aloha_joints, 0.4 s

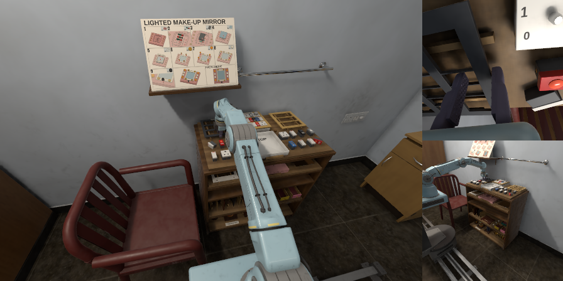R joints 3 68 1 38 -24 82 -117, 787 -33 826, 8 0 -100, -100 -1 -8, 32. Torso joints 439. Base. Head -11 40. Camera 24 169 1437, 76 -14 -64, -19 -98 0
[0.050, 1.181, 0.011, 0.667, -0.419, 1.436, -2.041, 0.44, 0.439, 0.000, 0.000, 0.000, -0.186, 0.694]

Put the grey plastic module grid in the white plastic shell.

[0.050, 1.184, 0.010, 0.661, -0.420, 1.439, -2.043, 0.12, 0.439, 0.000, 0.000, 0.000, -0.189, 0.694]
